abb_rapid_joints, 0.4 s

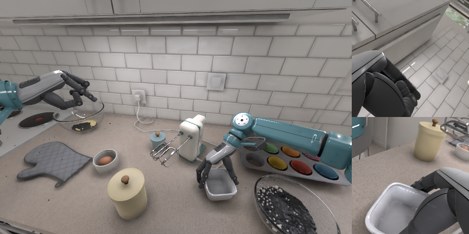R joints 90 37 -94 78 132 -79 -52, 437 -141 36, -46 -4 -89, -7 100 0, 96, tips 18 -16 122, 22 106 124, 5 100 126. L joints 46 58 -6 110 108 -49 -30, 516 241 311, 51 -58 -63, -33 54 -77, 0, tips 21 -44 80, 17 -48 125, 6 -43 75. Torso joints 298. Base. Head 0 31. Camera 161 0 466, 85 0 -52, 0 -100 0
T_ROB_R: MoveAbsJ [90.2,36.7,-94.3,77.6,131.7,-79.1,-51.9], vmax, fine, tool0;
T_ROB_R: g_MoveTo 96.0;
T_ROB_R: Set_thumb [17.7,-16.3,121.5];
T_ROB_R: Set_index [22.3,106.3,124.0];
T_ROB_R: Set_middle [4.5,99.7,125.5];
T_ROB_L: MoveAbsJ [46.0,57.7,-5.9,110.4,108.4,-49.2,-29.8], vmax, fine, tool0;
T_ROB_L: g_MoveTo 0.0;
T_ROB_L: Set_thumb [21.0,-44.1,80.4];
T_ROB_L: Set_index [17.2,-47.8,124.5];
T_ROB_L: Set_middle [6.3,-43.4,74.6];
Set_torso [298.2];
Set_base [0.0,0.0,0.0];
Set_head [0.1,31.4];

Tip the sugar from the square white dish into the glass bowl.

T_ROB_R: MoveAbsJ [90.0,36.8,-94.6,77.7,131.5,-78.9,-51.9], vmax, fine, tool0;
T_ROB_R: g_MoveTo 95.9;
T_ROB_R: Set_thumb [13.8,-19.8,117.5];
T_ROB_R: Set_index [20.8,113.1,119.1];
T_ROB_R: Set_middle [4.5,110.9,122.5];
T_ROB_L: Set_thumb [21.5,-43.8,81.1];
T_ROB_L: Set_index [17.0,-47.6,124.8];
T_ROB_L: Set_middle [5.7,-43.8,74.2];
